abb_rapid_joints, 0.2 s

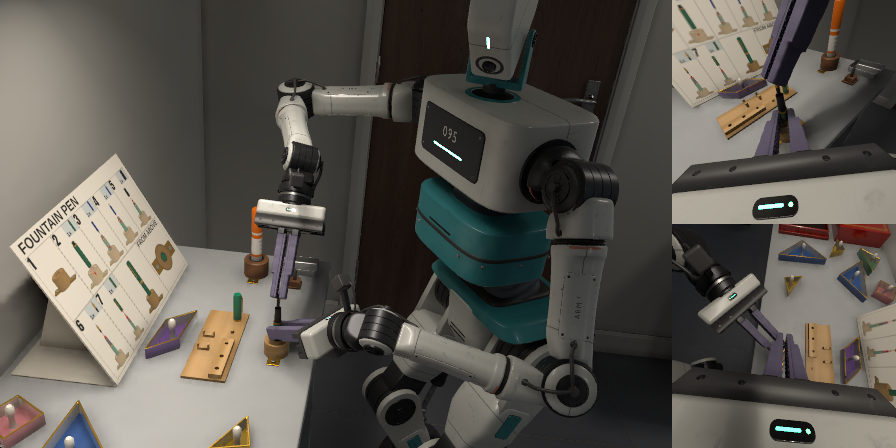R joints 82 38 -94 114 -114 48 23, 472 14 137, 32 55 -77, 87 -50 0, 5. L joints 10 28 -29 108 -116 48 -39, 472 18 53, 41 -78 -47, -89 -46 0, 15. Torso joints 339. Camera 779 943 782, -36 -82 -45, -93 37 7
T_ROB_R: MoveAbsJ [82.0,37.7,-93.6,114.3,-113.8,47.7,23.1], vmax, fine, tool0;
T_ROB_R: g_MoveTo 5.2;
T_ROB_L: MoveAbsJ [10.0,28.2,-28.9,107.9,-115.6,48.0,-38.9], vmax, fine, tool0;
T_ROB_L: g_MoveTo 14.6;
Set_torso [338.8];

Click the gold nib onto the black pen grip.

T_ROB_R: MoveAbsJ [81.4,37.7,-93.8,114.1,-114.6,47.3,23.2], vmax, fine, tool0;
T_ROB_R: g_MoveTo 0.1;
T_ROB_L: MoveAbsJ [10.0,28.1,-29.0,107.9,-115.6,48.1,-38.8], vmax, fine, tool0;
T_ROB_L: g_MoveTo 0.1;
